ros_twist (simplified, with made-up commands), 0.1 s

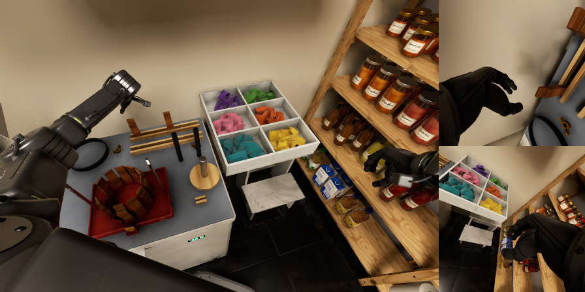R 454 -259 302, -1 1 -100, 99 17 -1, 26, tips 13 20 105, 19 59 105, 5 59 105, -8 34 56, -18 32 50. L 580 557 195, -25 47 -85, -91 -41 4, 28, tips 13 -19 105, 20 -59 106, 5 -59 105, -8 -34 56, -18 -33 50. Base. Head 17 52. Camera 125 23 719, 58 18 -79, 29 -96 0

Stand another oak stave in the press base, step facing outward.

right_twist: {linear: {x: 0.000, y: 0.000, z: 0.000}, angular: {x: 0.00, y: 0.00, z: 0.00}}
right_gripper: {position: 0.027}
right_thumb: {thumb_x: 0.000, thumb_y: 0.000, thumb_z: 0.000}
right_index: {index_x: 0.000, index_y: 0.000, index_z: 0.000}
right_middle: {middle_x: 0.000, middle_y: 0.000, middle_z: 0.000}
right_ring: {ring_x: 0.000, ring_y: 0.000, ring_z: 0.000}
right_little: {little_x: 0.000, little_y: 0.000, little_z: 0.000}
left_twist: {linear: {x: -0.001, y: -0.013, z: -0.175}, angular: {x: 0.14, y: 0.00, z: 0.35}}
left_gripper: {position: 0.028}
left_thumb: {thumb_x: 0.000, thumb_y: 0.000, thumb_z: 0.000}
left_index: {index_x: 0.000, index_y: 0.000, index_z: 0.000}
left_middle: {middle_x: 0.000, middle_y: 0.000, middle_z: 0.000}
left_ring: {ring_x: 0.000, ring_y: 0.000, ring_z: 0.000}
left_little: {little_x: 0.000, little_y: 0.000, little_z: 0.000}
cmd_vel: {linear: {x: 0.000, y: 0.000}, angular: {z: 0.00}}
head: {pan: 0.00, tilt: 0.00}
